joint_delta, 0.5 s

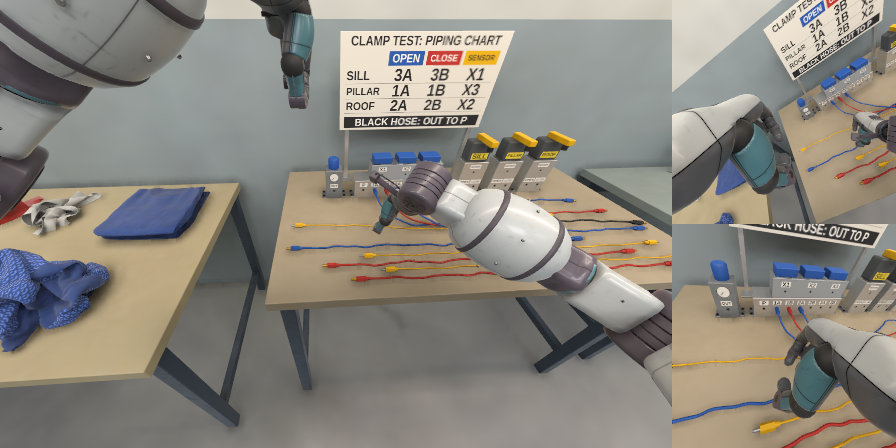R joints 78 47 -50 116 37 -86 90, 757 -175 74, 12 35 -93, 86 -50 -7, 13, tips 24 34 133, 26 81 136, 9 55 93. L joints 122 29 -55 113 67 -115 70, 655 22 429, 0 0 -100, -100 0 0, 13, tips 24 -34 133, 26 -81 135, 8 -55 93. Torso joints 417. Base. Head -4 40. Camera 228 -6 529, 76 -5 -64, -7 -100 0

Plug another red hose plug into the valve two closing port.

R470523468584509599379501t500499500i500500500m500500500 L498501499501499501500499t500501500i500501500m500500500 T502 B500500500
